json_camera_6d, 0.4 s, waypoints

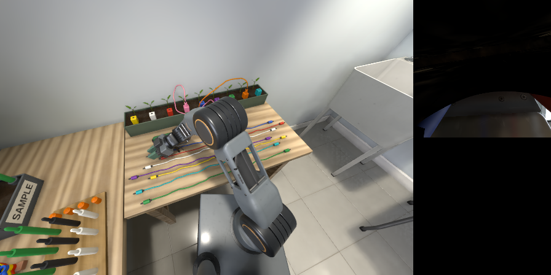R -264 79 668, -82 53 22, 33 75 -57, 23. Base. Head 1 53. Camera 603, 0 -60 -80
{"arm": {"position": [-0.264, 0.079, 0.668], "rotation": [0.466, 0.391, 0.794, 0.335, 0.753, -0.567], "gripper": 0.023}, "base": [0.000, 0.000, 0.000], "head": [0.017, 0.924]}

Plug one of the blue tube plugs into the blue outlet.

{"arm": {"position": [-0.263, 0.080, 0.670], "rotation": [0.467, 0.384, 0.797, 0.336, 0.756, -0.562], "gripper": 0.000}, "base": [0.000, 0.000, 0.000], "head": [0.016, 0.924]}
